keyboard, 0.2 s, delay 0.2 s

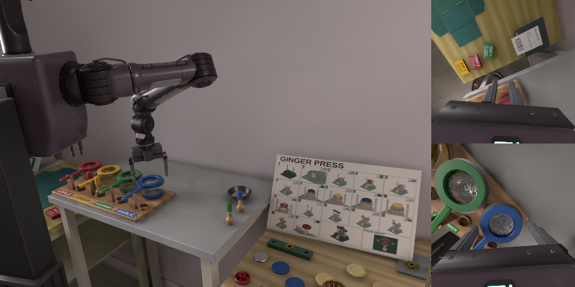R -286 537 1195, 1 100 0, 95 -1 30, 110. L -673 523 1466, 0 100 0, 88 0 47, 24. Base. Camera 636, -2 33 94, 100 7 0

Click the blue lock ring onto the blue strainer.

R> f3 x26
